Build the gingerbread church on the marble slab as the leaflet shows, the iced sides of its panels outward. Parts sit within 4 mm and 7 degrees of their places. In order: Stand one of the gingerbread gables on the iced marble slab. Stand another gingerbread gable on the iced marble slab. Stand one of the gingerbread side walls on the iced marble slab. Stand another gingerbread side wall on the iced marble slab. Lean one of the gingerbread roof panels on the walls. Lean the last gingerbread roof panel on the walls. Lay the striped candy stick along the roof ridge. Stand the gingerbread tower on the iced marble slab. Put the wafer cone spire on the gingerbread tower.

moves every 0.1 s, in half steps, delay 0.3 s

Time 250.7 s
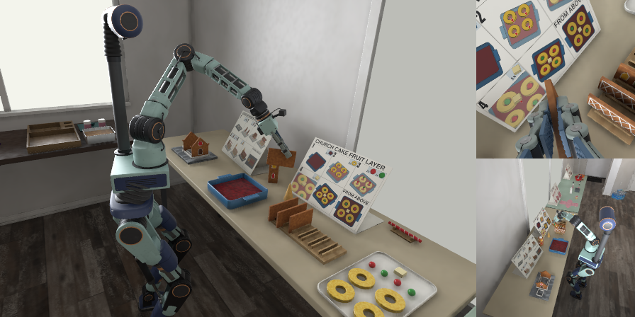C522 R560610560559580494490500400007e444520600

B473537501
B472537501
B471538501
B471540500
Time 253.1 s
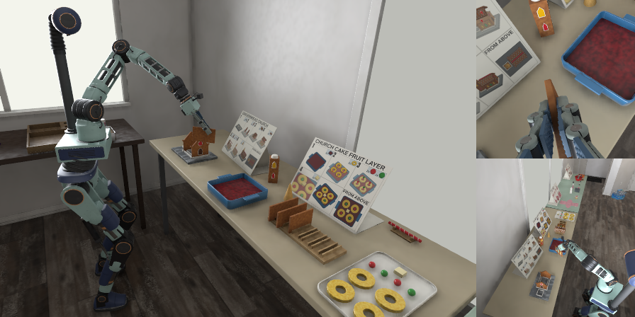C522 R468611629559580494491500400007e353520668

B491512500
B493509500
B495506500
B497504500
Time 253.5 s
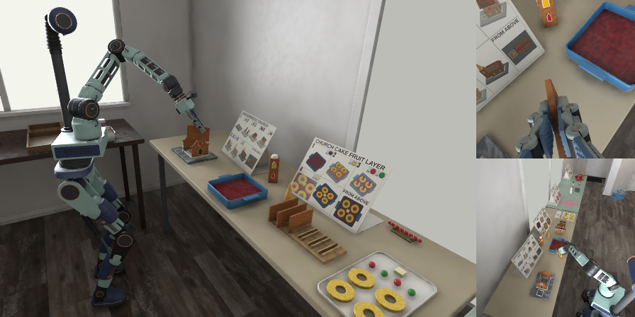C522 R461610635559580494491500400007e346520673

hold
hold
hold
hold
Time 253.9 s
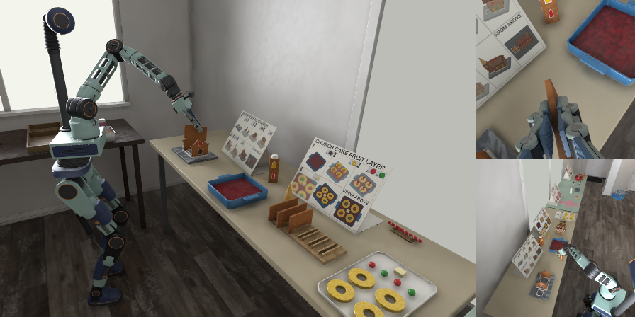C522 R459610636559580494491500400007e344520674

hold
R507500522498506499500
R512502545500514497500
R517508570498522496500
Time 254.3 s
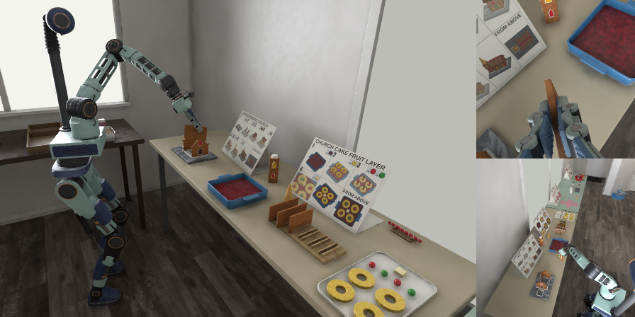C522 R459611636559580494491500400007e344520674

R519514584497526493500
R516514592497530493500
R509512595497532493500
R501510596499530494500
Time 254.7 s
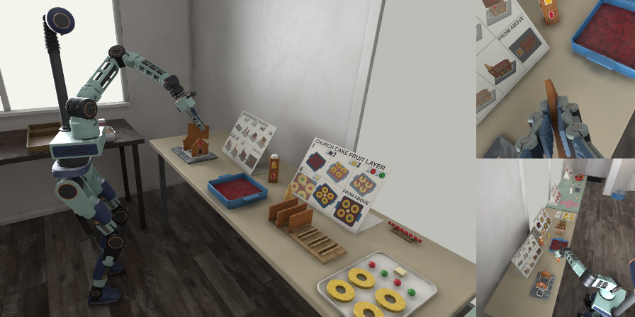C522 R462612650560579485477499403007e341533690

R492506595499530494500
R480502594500532497500
R473504594500532497500
R471510590501532498500
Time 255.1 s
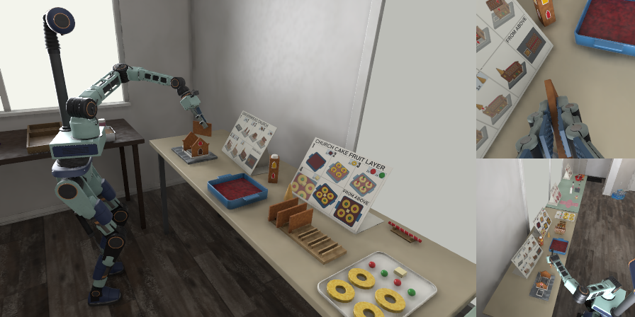C522 R462615671557576470455499411007e335557705

R472520588503530500500
R479536578503528500500
R486550566503528500500
R493550537502520501500
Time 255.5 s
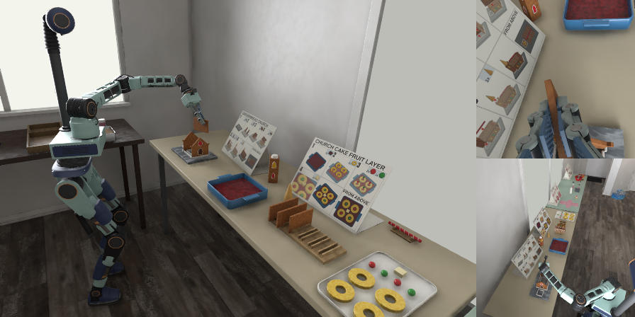C522 R455617691550576458436499423007e334572709

R498542516503512502500
R499524504504506501500
hold
hold
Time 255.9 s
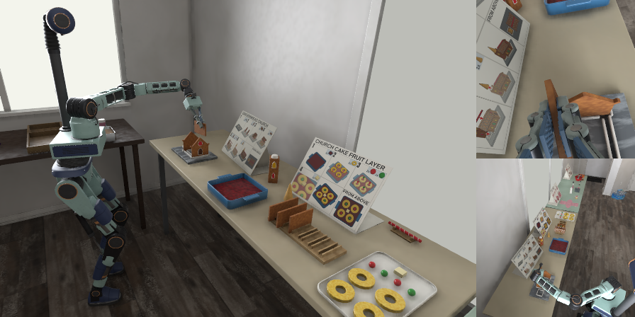C522 R453627700542576451424499435007e340580708

hold
hold
hold
R501498498
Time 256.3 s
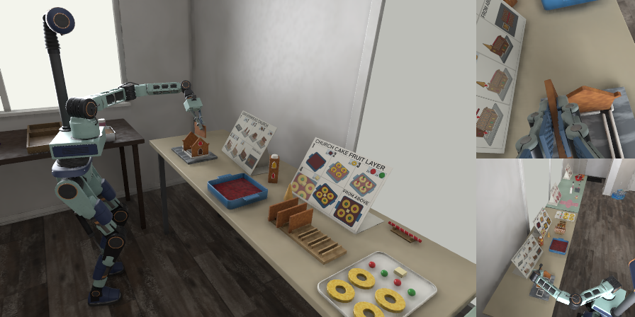C522 R453628701542577451424500435007e340580708

R502498497
hold
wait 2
R502502501
R503506502
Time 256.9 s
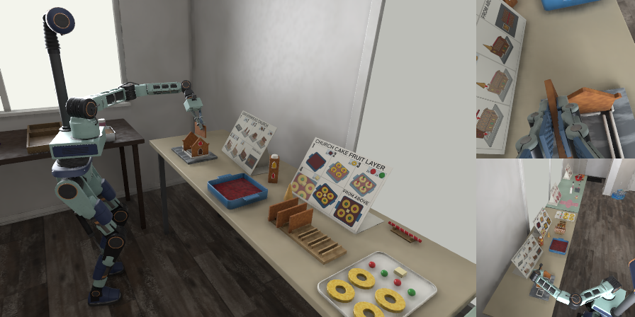C522 R453628700542577451424500435007e341580708

R506510502
R507510500502500501500
R507510500
R506508502
R505510503
